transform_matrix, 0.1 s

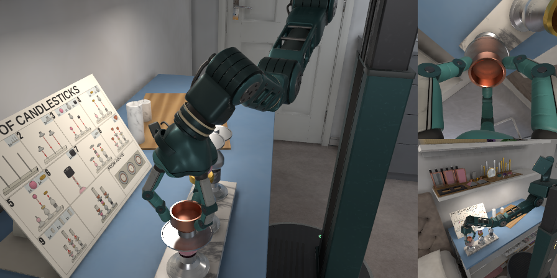R 259 589 911, -1 0 -100, -93 -37 0, 52, tips 0 -35 152, 30 17 151, -29 17 151. Base. Camera 112 1040 1285, 21 -87 -45, -97 -24 1
matrix: 0.374 -0.927 -0.007 0.259 -0.927 -0.374 0.005 0.589 -0.007 0.005 -1.000 0.911; gripper: 0.052; thumb: 0.000 -0.035 0.152; index: 0.030 0.017 0.151; middle: -0.029 0.017 0.151
base: 0.000 0.000 0.000

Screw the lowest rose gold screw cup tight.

matrix: 0.107 -0.994 0.003 0.260 -0.994 -0.107 -0.001 0.589 0.001 -0.003 -1.000 0.911; gripper: 0.037; thumb: 0.000 -0.022 0.148; index: 0.014 0.008 0.146; middle: -0.012 0.007 0.146
